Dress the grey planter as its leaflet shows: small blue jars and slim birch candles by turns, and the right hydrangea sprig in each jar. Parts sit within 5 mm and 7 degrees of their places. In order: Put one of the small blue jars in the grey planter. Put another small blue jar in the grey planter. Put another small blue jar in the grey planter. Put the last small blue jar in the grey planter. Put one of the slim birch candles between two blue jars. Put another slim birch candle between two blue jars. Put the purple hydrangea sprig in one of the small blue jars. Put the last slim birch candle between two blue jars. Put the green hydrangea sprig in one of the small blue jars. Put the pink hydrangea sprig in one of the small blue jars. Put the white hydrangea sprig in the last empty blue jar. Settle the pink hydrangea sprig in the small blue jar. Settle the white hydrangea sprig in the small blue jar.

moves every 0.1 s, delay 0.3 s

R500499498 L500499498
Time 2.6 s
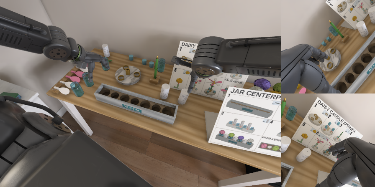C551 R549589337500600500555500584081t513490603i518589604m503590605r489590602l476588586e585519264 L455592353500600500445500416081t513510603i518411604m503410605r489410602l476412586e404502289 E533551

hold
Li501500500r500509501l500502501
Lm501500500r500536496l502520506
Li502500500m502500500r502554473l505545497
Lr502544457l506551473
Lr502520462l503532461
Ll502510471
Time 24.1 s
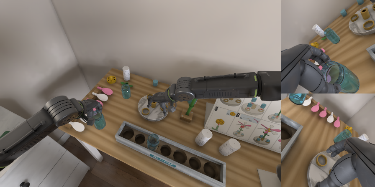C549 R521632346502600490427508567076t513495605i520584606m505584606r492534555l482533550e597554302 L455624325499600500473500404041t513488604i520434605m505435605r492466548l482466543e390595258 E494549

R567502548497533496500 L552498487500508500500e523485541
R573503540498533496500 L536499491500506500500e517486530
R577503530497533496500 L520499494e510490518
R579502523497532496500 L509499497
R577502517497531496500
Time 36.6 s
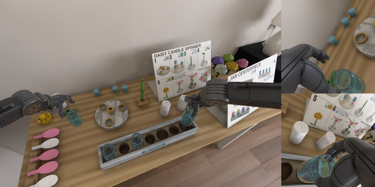C549 R556623332496598479516521597042t513512604i520567606m506567605r492536547l482535543e616549281 L408633341500600500484500401077t513505605i520416606m506417606r491466555l482467549e375569252 E494549

L501499499
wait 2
R501506498503500496500 L501506499t500495500i500503500m500505500l501501501
R501514496506500493500 L502513498t500490500i500509500m500510500
R500522496507500493500 L502521497i500509500m500504500
R500525497506500495500 L501524497t499497499i500503499m500505499
R500523498 L500523498t499498500i500501500m500503500
R500519498 L500519498t500497500i500499500m500502500e504505506
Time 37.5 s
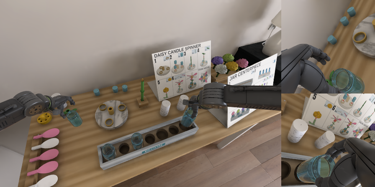C549 R557627331502599484517515597042t513512604i520567605m506567605r492536547l482535543e615550283 L409637340500600500484500401061t513497605i520424606m506424606r491466555l482467550e375570252 E494549

R500514498 L501513499t500490500i500504500m500504500r500500499l500499499
R500511498 Lt500499500i500498500m500501500r501500500l500499500
R500511499 L500503499t500495500i500502500m500504500r500500499l500500499
R500511499 Lt500505500m500499500r500500501l500500501
R501512499
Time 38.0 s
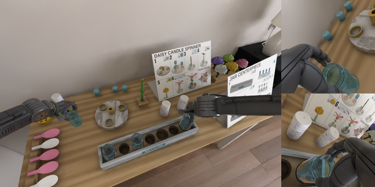C549 R557636331504599487517512598042t513512604i520567605m506567605r492536547l482535543e613554286 L409645340500600500484500401051t513490605i520426606m505428605r492466555l482467550e376573253 E494549

R501511499
R500511499
R500509499 Lm500499500
R500506499t503521497i498488498
R500504499
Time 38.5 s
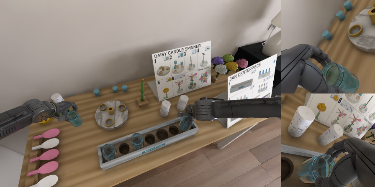C549 R557641331504599487517512598042t513512604i520567605m506567605r492536547l482535543e612557287 L409645340500600500484500401056t513495605i520427606m506427605r492466556l482467551e376573254 E494549

hold
hold
hold
R501500499t500511499i499494499m500495499 L501500499t500495500i500503500m500505500
R501499499t500500499i501500500m500499500 L501501499
R501498499t500499500i500501500m500501500 Lm500505500
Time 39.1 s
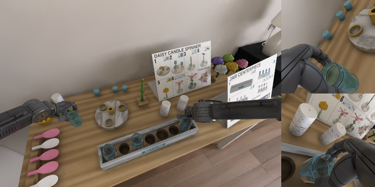C549 R557643331504599487517512598042t514512605i520567605m506566605r492536547l482535543e611557288 L409645340500600500484500401056t513495605i520427606m506426605r492466556l482467551e377573254 E494549

Rt500499500i500502500m500502500 L500501499t500496500i500503500m500505500
R500498499t500499500i499502500m500503500 Lt500496500i500503500m500505500
R500498499t500498500i500503500m500503500 Lt500496500i500504500m500499500
Rt500492500i500508500m500508500r500499503l500500502 L500500499t500501500i500505500m500499500
Rt499488500i500512500m500513500l500499503
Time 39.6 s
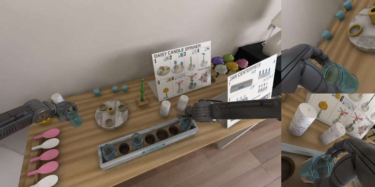C549 R557642331504599487517512598047t514509605i520569605m506568605r492536547l482535543e611557288 L409646340500600500484500401046t513490605i519431606m506432605r492466556l482467551e377573254 E494549

Rt499488500i500511500m500512500r500498506l500498505 Lt500492499i500503499m500505499r500500499l500500499
Lt501482497i500506499m500509498r500500497l500500498
Rr500500503l500500503 Lt502475495i499509498m499512497l501500498
Ri500501500r500500502l501500501 Lt502477495i499510498l501500498
R500495499r500500502l501500501 L500496499t502477495i499512498m499513497r500500498l501500498
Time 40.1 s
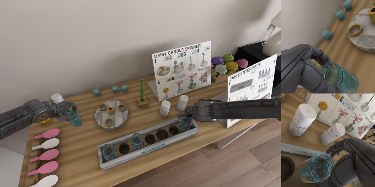C549 R557642331504599487517512598074t513496605i520583606m506583605r492534552l482533547e612557288 L409646340500600500484500401043t513488604i520434605m506433605r492466555l482467550e377573254 E494549

R500488499l501500501 L500491499m500513497r500500498
R498476504501500501500l500500501 L501479499t501477495r500500498l500500498
R494465514503500501500r500500501l500500501 L501465499
R489461527506500502500 L507453500500501500500r500500498l500500498
R483466539507500502500 L520445501500502500500
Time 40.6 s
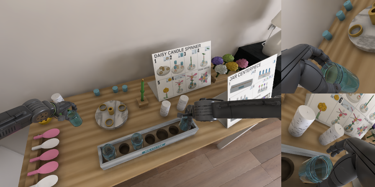C549 R557639331504599487517512598076t513495605i520584606m506583605r492534555l482533549e612556287 L409644340500600500484500401041t513487604i520434605m505433605r492466552l482467547e376572253 E494549

R480474546507500502500 L539451503500504500500
R479480548507500502500e477494525 L560467505500505500500r500499498l500499498
R482485542506500502500e480494522 L574483507500505500500
R487490531e482495518 L582493506500505500500
R492493519503500501500 L584496503500505499500
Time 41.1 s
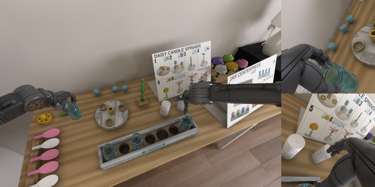C549 R550626348502600496517504598076t513495605i520584606m506583605r492534555l482533550e608552293 L419625341500600500480500402041t513487604i520434605m505433605r492466549l482466545e376568255 E494549

L585497500500505499500r500499499l500499499e535517546
L584498495501505499500e539516545
L584498491501505500500
R500500499 L583498487501505500500
L582498483500505500500e550515538
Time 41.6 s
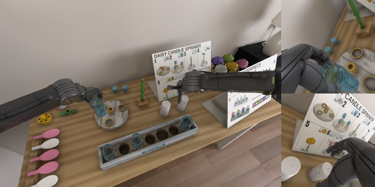C549 R546623356500600500517500599076t513495605i520584606m506583605r492534555l482533550e603551297 L454623343500600500474500404041t513487604i520434605m505433605r492465547l482465543e388576273 E494549

L582498477500505499500e551502539
L580498472500505499500e552485541
L578498468500505499500e556470542
L576498465500505500500e561462540
L571498464500505500500e565460534
